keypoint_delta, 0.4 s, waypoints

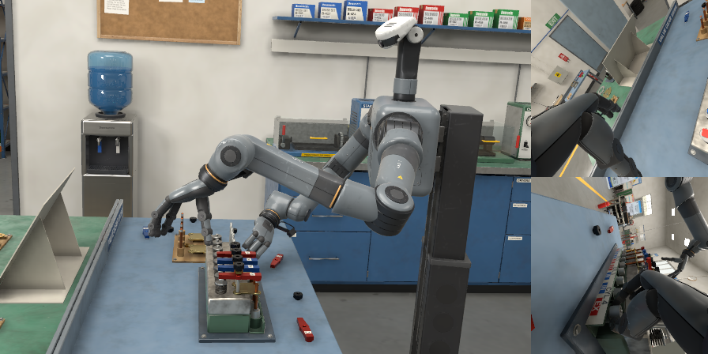R -23 664 1741, -62 75 -24, 12 -21 -97, 8, tips 16 28 123, 25 61 125, 6 45 64, -13 42 57. L -154 450 1316, -7 99 -15, 92 1 -38, 96, tips 17 13 122, 29 -106 123, 6 -107 125, -18 -107 121. Base. Camera 719, 1 23 97, 100 -5 0

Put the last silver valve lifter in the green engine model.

R500499500499501504500500495t500497500i500503500m500500501r500500500 L501500501 B500500500
